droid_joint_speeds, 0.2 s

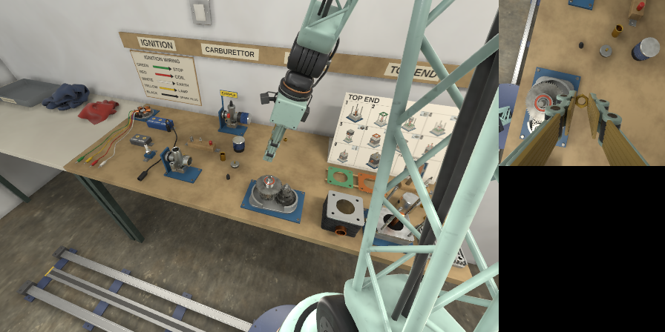R joints 12 17 131 24 29 -93, 577 -45 165, 12 18 -98, 86 -50 2, 23. Torso joints 38. Base. Camera 57 187 669, 67 -20 -71, -29 -96 0

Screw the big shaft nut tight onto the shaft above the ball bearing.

[-0.02, -0.15, 0.20, -0.03, 0.09, -0.64, 1.00, 0.000, 0.000, 0.000, 0.00]
